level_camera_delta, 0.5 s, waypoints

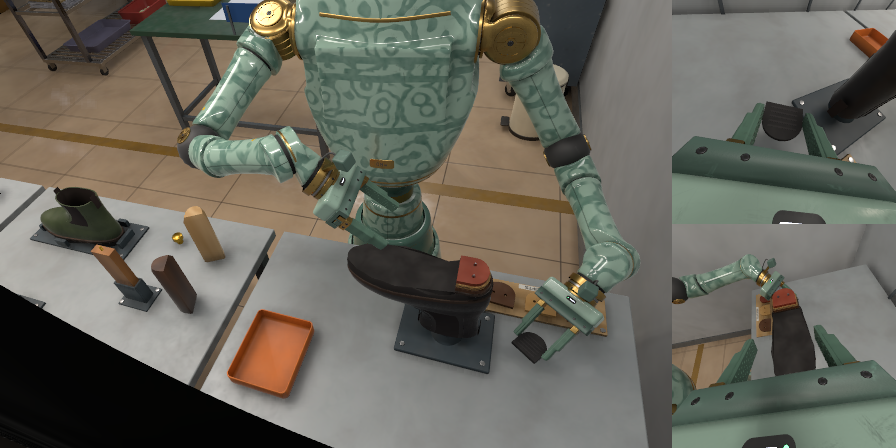R 27 554 500, 76 61 -25, -30 -1 -95, 80. L 301 806 387, -69 55 -47, -56 0 83, 54. Base. Camera 887, -8 74 67, 99 11 0

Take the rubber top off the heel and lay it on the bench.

R500500500 L489563503500496499489 B500500500
